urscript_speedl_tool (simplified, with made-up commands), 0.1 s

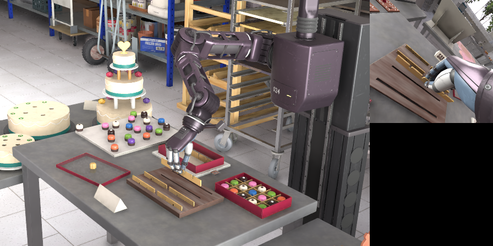R 9 760 1559, 0 100 0, -77 0 -63, 1, tips 12 32 104, 20 45 105, 5 45 106, -8 34 54, -18 33 48. Base. Camera 828, 1 37 93, 100 -3 0

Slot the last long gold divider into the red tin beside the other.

speedl(in_tool([0.000, 0.000, 0.000, 0.00, 0.00, 0.00]), a=5)
rq_move(255)
set_thumb([0.000, 0.000, 0.000])
set_index([0.000, 0.000, 0.000])
set_middle([0.000, 0.000, 0.000])
set_ring([0.000, 0.000, 0.000])
set_little([0.000, 0.000, 0.000])
set_base([0.000, 0.000, 0.00])
